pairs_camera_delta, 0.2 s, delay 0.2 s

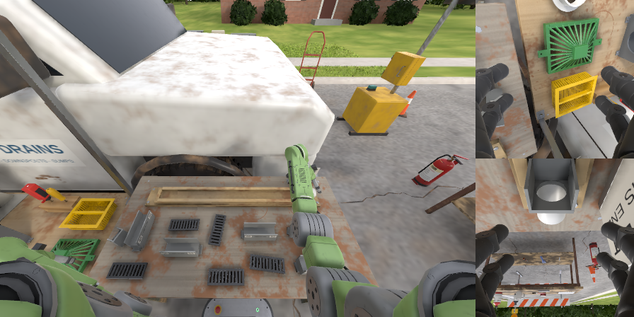R 385 129 825, 55 58 60, -1 -71 70, 96, tips 19 -55 147, 18 56 146, -18 56 146, -18 -56 146. L -637 354 529, -42 52 74, -90 -34 -28, 95, tips 18 56 146, 18 -56 147, -18 -56 147, -18 56 147. Base. Head 0 45. Camera 1657, 0 -71 -71

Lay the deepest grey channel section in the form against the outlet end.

R: position x=-38 y=+14 z=-11 rotation rx=-2.4 ry=-10.7 rz=-4.9 grip=+1 thumb thumb_x=+0 thumb_y=-1 thumb_z=+0 index index_x=+0 index_y=+0 index_z=+1 middle middle_x=+0 middle_y=-1 middle_z=+0 ring ring_x=+0 ring_y=+1 ring_z=+0 | L: position x=+0 y=+0 z=+0 thumb thumb_x=+0 thumb_y=+0 thumb_z=+0 index index_x=+0 index_y=+0 index_z=+0 middle middle_x=+0 middle_y=+0 middle_z=+0 ring ring_x=+0 ring_y=+0 ring_z=+0 | base forward=+0 left=+0 turn_left=+0.0 | head pan=+0.1 tilt=+0.0
